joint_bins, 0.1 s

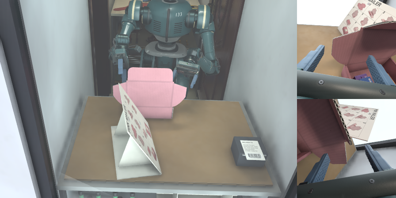R joints 55 11 -16 84 18 -73 -71, 707 -177 1042, 86 16 -48, 50 -10 86, 76. L joints 40 13 -25 101 13 -63 17, 649 105 1001, 91 -26 -34, -27 -96 1, 92. Torso joints 334. Base. Camera 1918 48 1769, -82 -7 -57, -11 99 4

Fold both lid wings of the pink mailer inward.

126 124 136 128 129 126 133 214 128 128 128 128 128 127 128 213 127 128 128 128
